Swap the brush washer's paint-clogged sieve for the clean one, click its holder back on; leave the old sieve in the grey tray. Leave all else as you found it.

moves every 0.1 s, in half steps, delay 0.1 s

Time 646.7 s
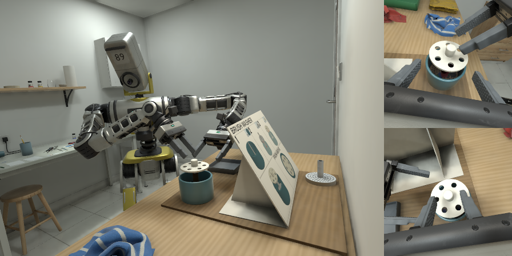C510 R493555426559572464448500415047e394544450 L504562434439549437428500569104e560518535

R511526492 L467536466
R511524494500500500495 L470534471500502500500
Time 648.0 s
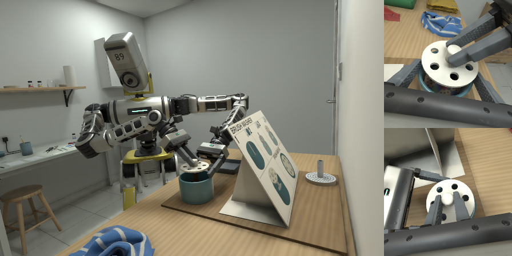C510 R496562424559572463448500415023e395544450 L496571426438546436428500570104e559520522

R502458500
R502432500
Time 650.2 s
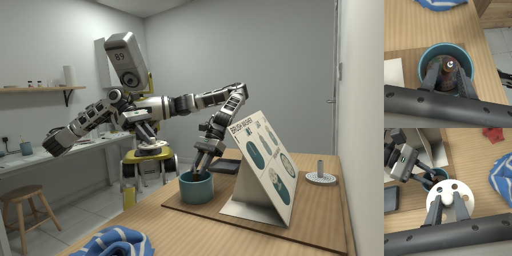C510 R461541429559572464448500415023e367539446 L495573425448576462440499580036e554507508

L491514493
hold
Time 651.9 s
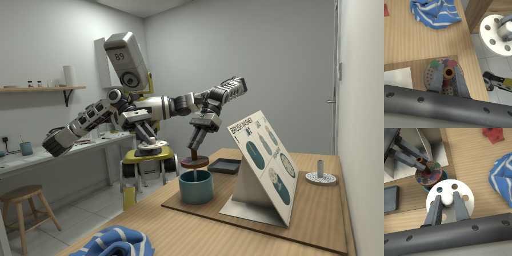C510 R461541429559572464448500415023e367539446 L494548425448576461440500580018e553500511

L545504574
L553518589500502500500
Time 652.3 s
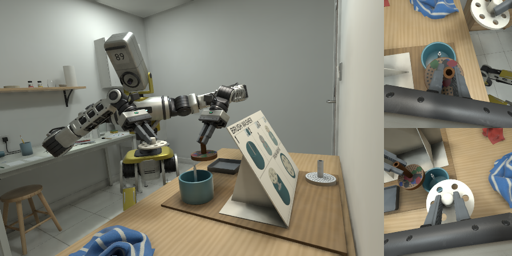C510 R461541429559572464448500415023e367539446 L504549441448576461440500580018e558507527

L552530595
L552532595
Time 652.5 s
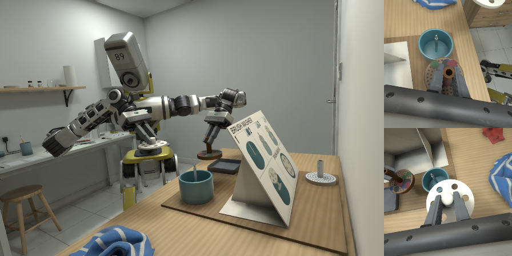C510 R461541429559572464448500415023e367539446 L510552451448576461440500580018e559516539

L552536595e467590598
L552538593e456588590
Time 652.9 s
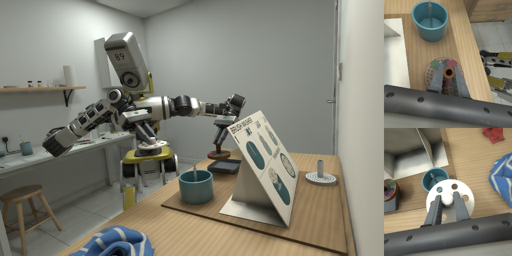C510 R461541429559572464448500415023e367539446 L521559471448576461440500580018e553535560

L542544583
L531540561e456528548
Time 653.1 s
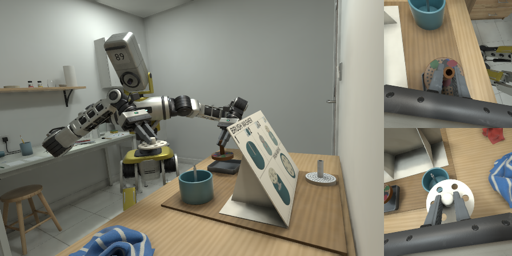C510 R461541429559572464448500415023e367539446 L526564481448576461440500580018e547541569

L520532538e471520528
L509518518
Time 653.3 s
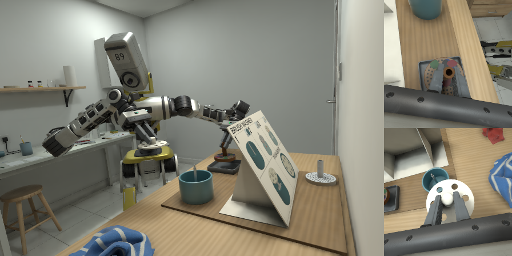C510 R461541429559572464448500415023e367539446 L529568487448576461440500580018e541545575

hold
hold
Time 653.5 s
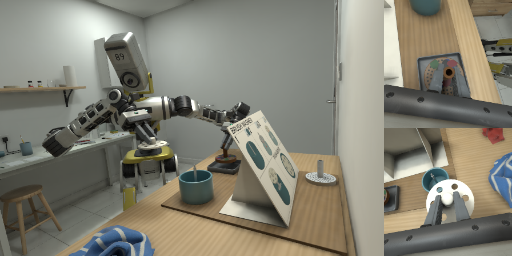C510 R461541429559572464448500415023e367539446 L529569488448576461440500580018e540546576

hold
L502516500500502500500
L504532501498502500500
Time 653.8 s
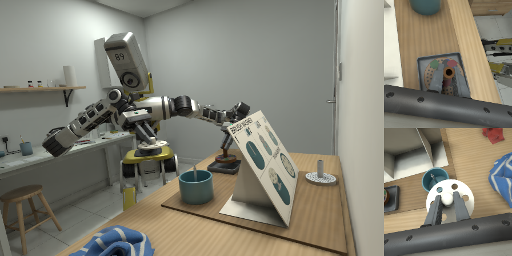C510 R461541429559572464448500415023e367539446 L529569488448576462440500580018e540546576

L504538503
L502532502e491510505
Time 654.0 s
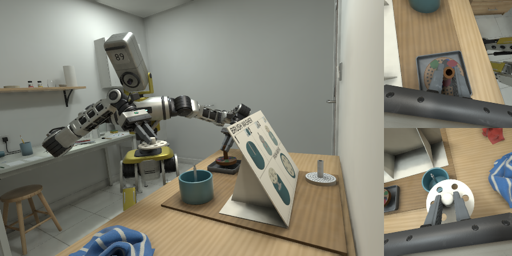C510 R461541429559572464448500415023e367539446 L530573488447576462441500581018e539546577

L500524502
L500516500500500500524
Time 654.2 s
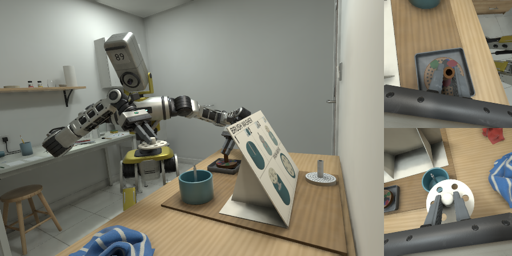C510 R461541429559572464448500415023e367539446 L530576488447576461441500581018e538547578

hold
hold
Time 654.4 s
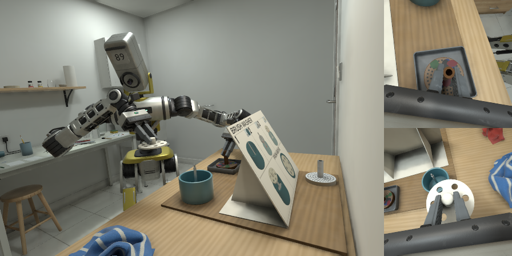C510 R461541429559572464448500415023e367539446 L530578488447576461441500581027e538547578

hold
L502496500500500500504
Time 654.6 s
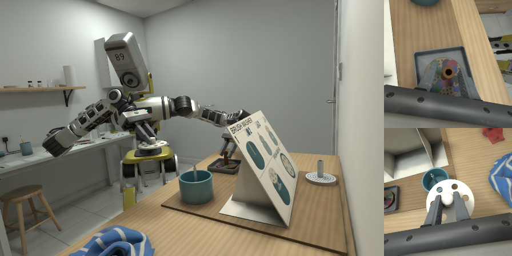C510 R461541429559572464448500415023e367539446 L530578488447576461441500581042e538547578

L506480503
L513462510500500500504
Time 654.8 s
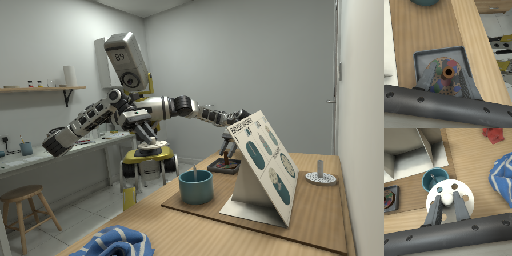C510 R461541429559572464448500415023e367539446 L530578488447576461441500581046e538547578

L522450516502496498500e502494502
L533448523502490498500e497496504
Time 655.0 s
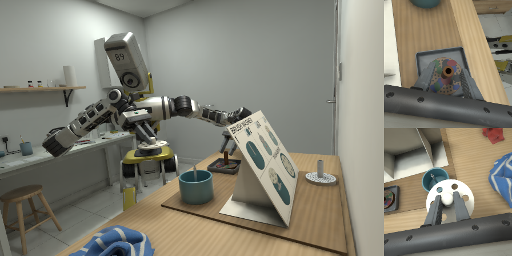C510 R461541429559572464448500415023e367539446 L531574489447576461441501581050e538546578

L560456532503482496500e493498509
L585468538505478495500e495496509
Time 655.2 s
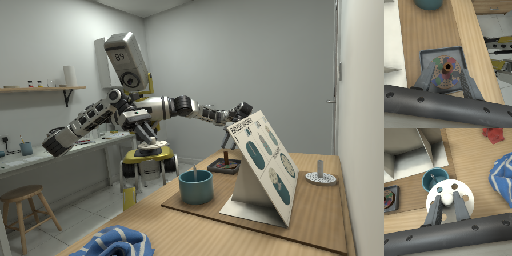C510 R461541429559572464448500415023e367539446 L535568492450577460438500579050e538546578

L602476532505476497500e506488499
L610480521505476497500e518482489
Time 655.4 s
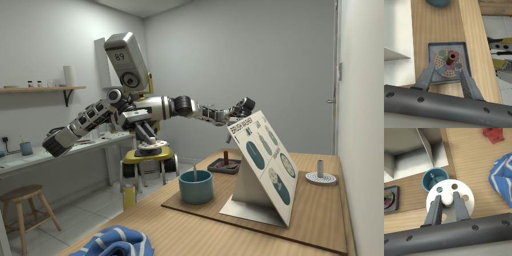C510 R461541429559572464448500415023e367539446 L544565496454578457432500573050e537545579

L613482505503478496500e530478476
L614484494502478498500e535474469
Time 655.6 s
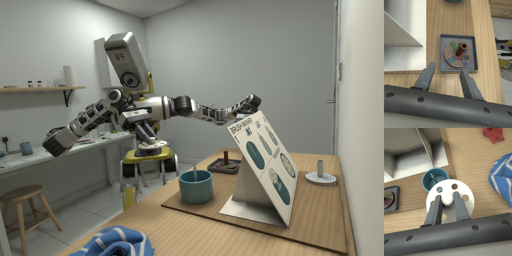C510 R461541429559572464448500415023e367539446 L555562498459579455426500567050e539544579

L615488479502476498500e541470458
L613492465500476498500e542468450
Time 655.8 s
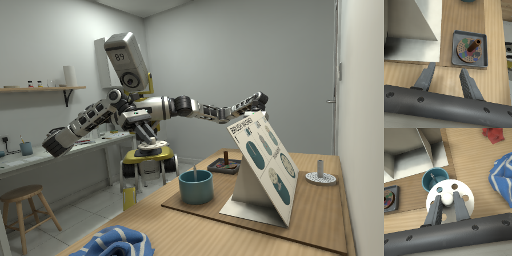C510 R461541429559572464448500415023e367539446 L567560498463579452421500561050e543541575

L607496452500476498500e543464442
L602500441500476498500e543460434
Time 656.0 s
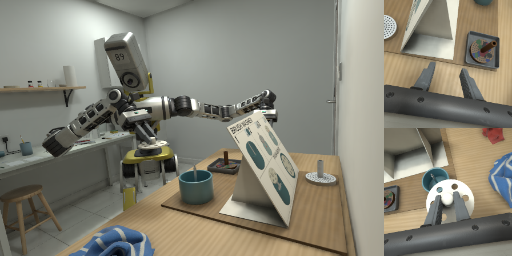C510 R461541429559572464448500415023e367539446 L579559495467580449416500554050e547537570

L594502428498474500500
L588506419498474500500
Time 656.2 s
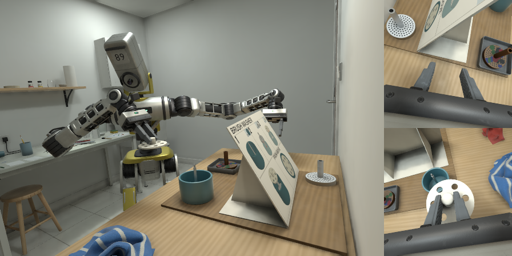C510 R461541429559572464448500415023e367539446 L590559489472580447411499546050e552533563

L575510408496474499500
L564514401496472499500
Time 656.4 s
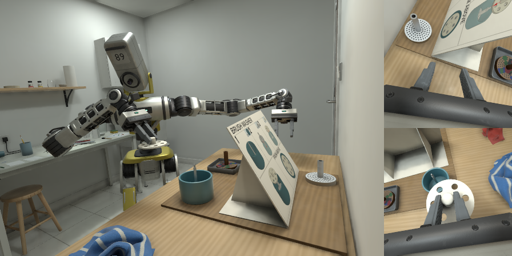C510 R461541429559572464448500415023e367539446 L599559480476579443407499538050e556528555

L552518397496470499500
L541524393494470497500
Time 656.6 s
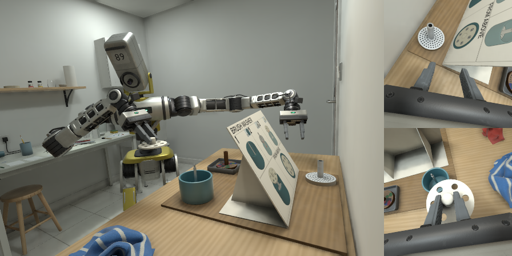C510 R461541429559572464448500415023e367539446 L606561470481578440404499528050e559522546

L526532395492470499500
L513536403492470499500
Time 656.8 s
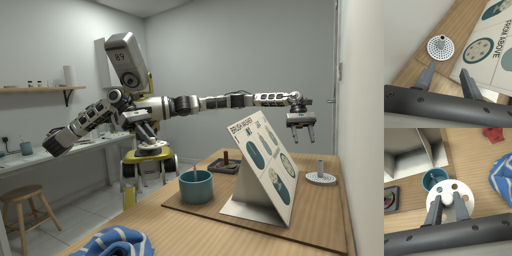C510 R461541429559572464448500415023e367539446 L611563459488577437402500518050e560517537

L505532428492474499500
L499524457494482499500
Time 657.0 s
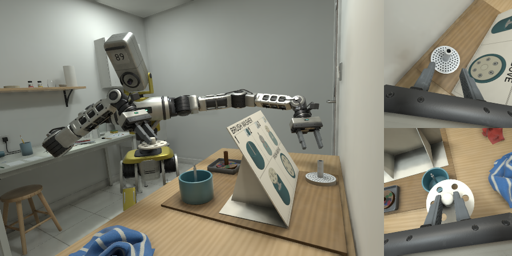C510 R461541429559572464448500415023e367539446 L612566448495575434400500507050e559516530

L499514482
hold
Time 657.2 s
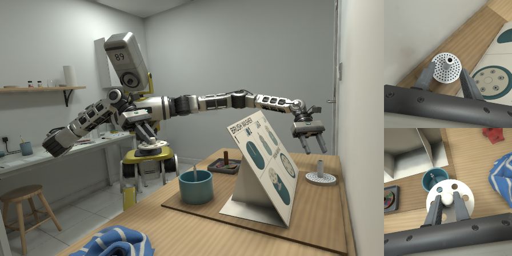C510 R461541429559572464448500415023e367539446 L612569443500573432400500500050e559516528

L500502498
hold
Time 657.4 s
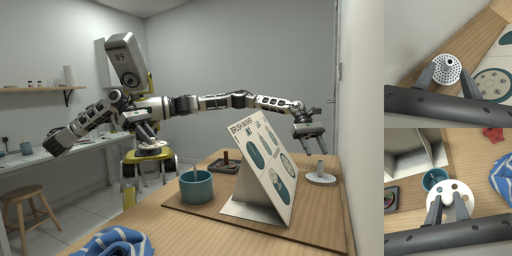C510 R461541429559572464448500415023e367539446 L612570442501573432400500499050e559516528

L500504498500498500497
L498518486
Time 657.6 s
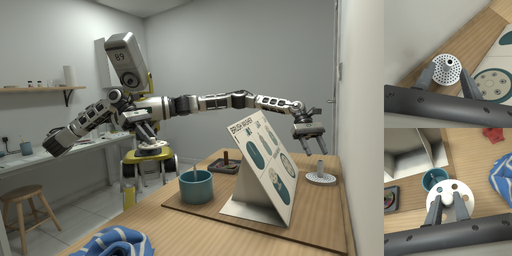C510 R461541429559572464448500415023e367539446 L612570442501573432400500499050e559516528

L496534473
L497540467
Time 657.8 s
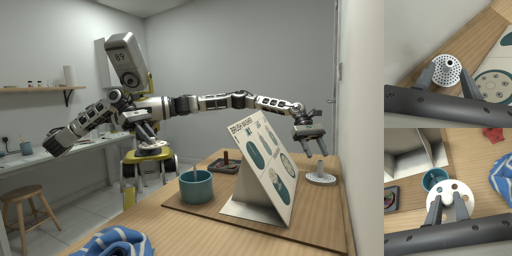C510 R461541429559572464448500415023e367539446 L612572440501573432400500499050e559516527

L496536471500498500500
L499524480498498500487
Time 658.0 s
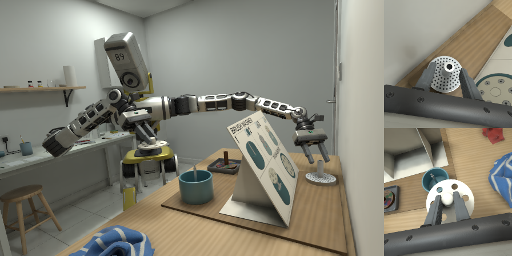C510 R461541429559572464448500415023e367539446 L611577437501573432400500498047e559518522

L500514488
L501506494
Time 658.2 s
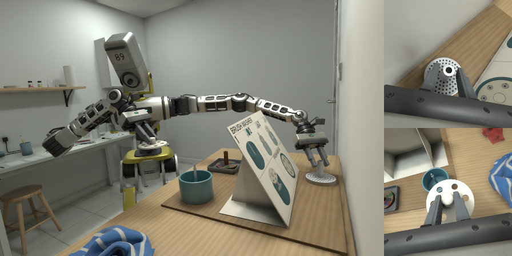C510 R461541429559572464448500415023e367539446 L611579435502573431400500498034e558519519

hold
hold
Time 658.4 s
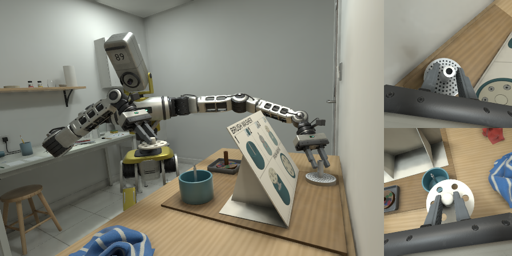C510 R461541429559572464448500415023e367539446 L611579434502573431400500498034e558519518

L500500500500500500466
hold
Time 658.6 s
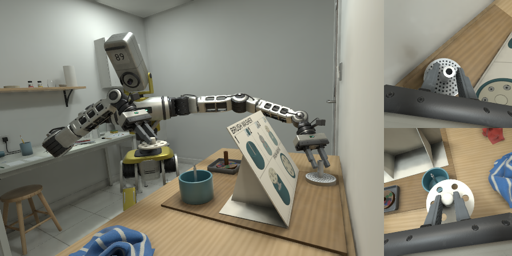C510 R461541429559572464448500415023e367539446 L611579434502573431400500498020e558519518

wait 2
L500498500
L500480502500502500500
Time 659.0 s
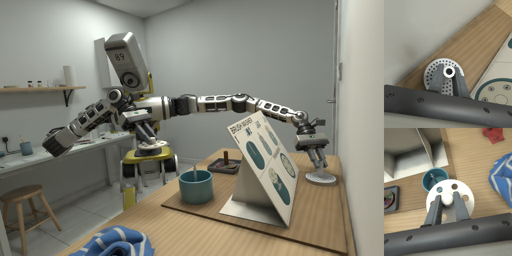C510 R461541429559572464448500415023e367539446 L611579434502573431400500498018e558520517

L497454504500504500500
L492424511498512500500
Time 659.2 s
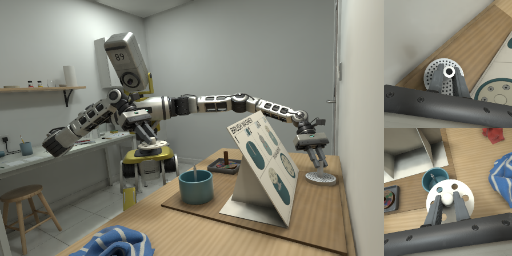C510 R461541429559572464448500415023e367539446 L611578435501573431400500498018e558519518

L489404519496518499500
L482394526494520501500
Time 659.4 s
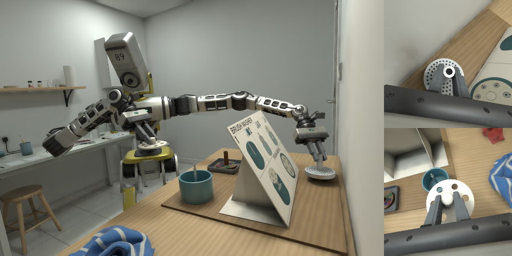C510 R461541429559572464448500415023e367539446 L611570435499572431400500502018e558516521

L475390529494520501500
L471390530496520501500
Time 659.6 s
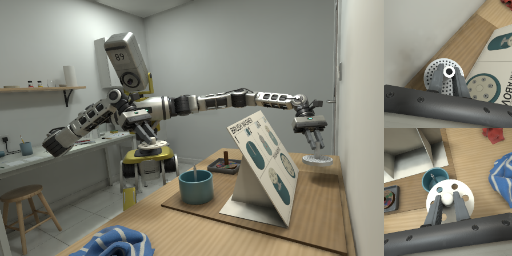C510 R461541429559572464448500415023e367539446 L609559438494571430400500509018e559514525

L467392529496518501500
L461396528496518501500
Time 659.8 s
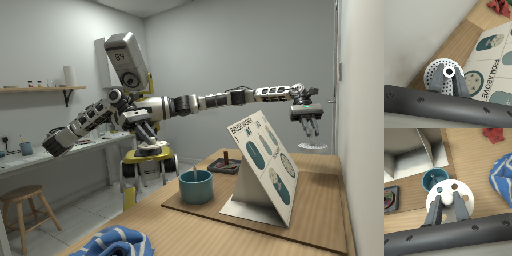C510 R461541429559572464448500415023e367539446 L606547441488570429401500517018e559512529

L457396528496520501500
L449398527498520502500
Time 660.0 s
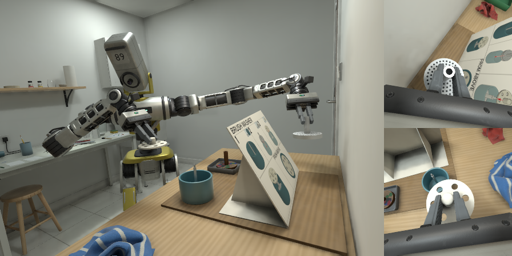C510 R461541429559572464448500415023e367539446 L602536445484569429403500523018e559511532

L442400523498520502500
L434406522496520501500
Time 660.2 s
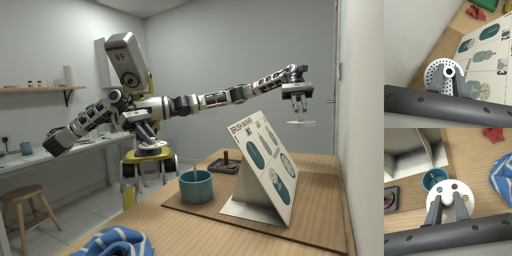C510 R461541429559572464448500415023e367539446 L597525448478568430405500530018e559510533

L426410519496522501500
L415420515498522502500
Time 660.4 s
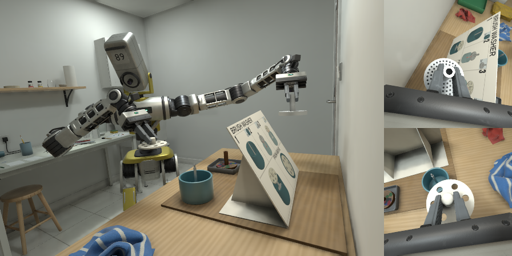C510 R461541429559572464448500415023e367539446 L590514450473567431407500537018e559509534

L403428509498522502500
L396446504498522502500
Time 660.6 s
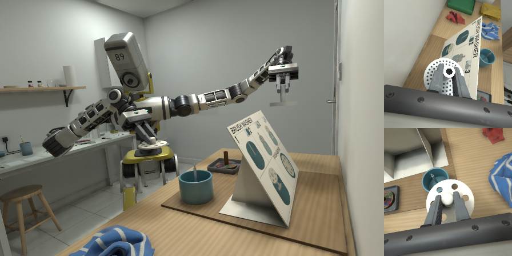C510 R461541429559572464448500415023e367539446 L581506452467566432410501544018e559508535

L391462499497522504500
L386482490497522504500
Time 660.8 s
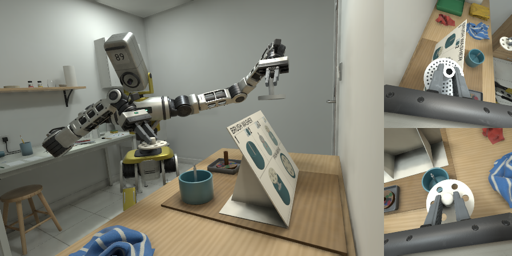C510 R461541429559572464448500415023e367539446 L570499453462566435414501551018e559508535

L385500482500522502500
L388518477500518500500
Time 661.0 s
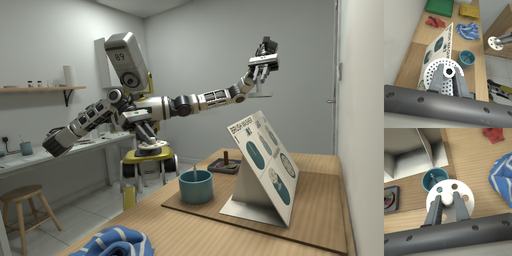C510 R461541429559572464448500415023e367539446 L558497452457565437418500557018e559509536

L391532473500516500500e499502504
L397544470500516502500
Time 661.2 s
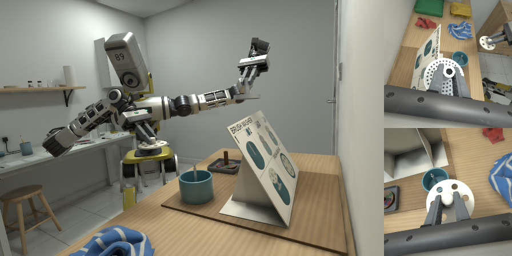C510 R461541429559572464448500415023e367539446 L546499450453565441422501563018e559509536

L402552467500514500500
L409562463502512500500
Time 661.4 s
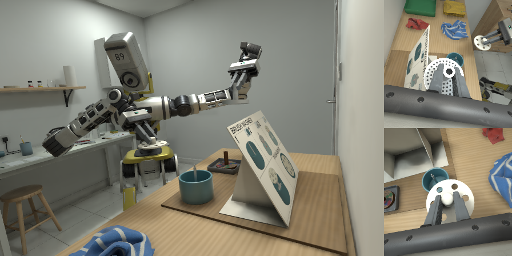C510 R461540429559572464448500415023e367539446 L535503447449565443426501567018e559509536

L413566462502510500500
L417574461502510498500
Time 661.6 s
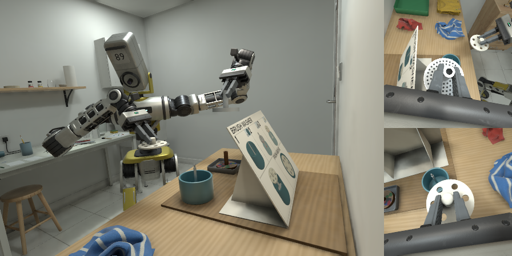C510 R461541429559572464448500415023e367539446 L525509443447566446429501570018e559509535

L421578459502508498500
L427582460502508498500e495482465
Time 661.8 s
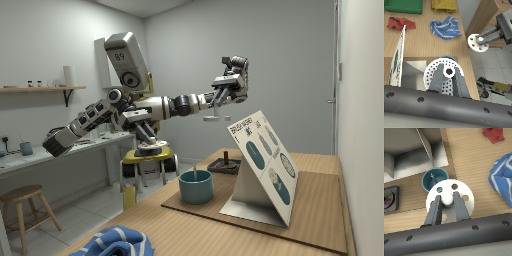C510 R461541429559572464448500415023e367539446 L516517439446567449432501573018e559508532

L435586460505506497500
L443588461505504495500
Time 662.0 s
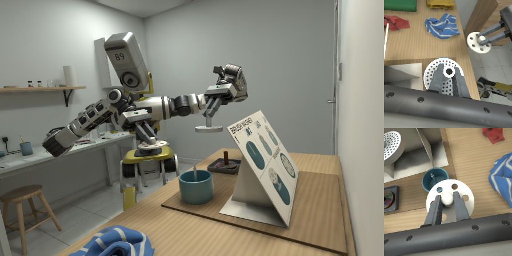C510 R461541429559572464448500415023e367539446 L508525435445568451434500575018e558506529

L453588462505504495500
L470572471505502495500
